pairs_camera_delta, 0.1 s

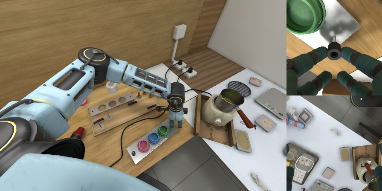R 465 142 86, 0 62 78, -90 -34 27, 112, tips 19 -66 131, 19 66 131, -19 66 131, -19 -66 131. L 170 137 612, 21 65 73, 21 -76 62, 13, tips 19 15 131, 19 -15 131, -19 -11 130, -19 12 130. Base. Head 26 51. Camera 627, 0 -62 -78

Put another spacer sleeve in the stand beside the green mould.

R: position x=+0 y=+0 z=+0 rotation rx=-0.1 ry=+0.0 rz=+0.0 | L: position x=-1 y=+9 z=+10 rotation rx=+0.1 ry=+0.0 rz=+0.0 grip=-13 thumb thumb_x=+0 thumb_y=-5 thumb_z=-1 index index_x=+0 index_y=+8 index_z=-3 middle middle_x=+0 middle_y=+3 middle_z=-1 ring ring_x=+0 ring_y=-3 ring_z=-1 | base forward=+0 left=+0 turn_left=+0.0
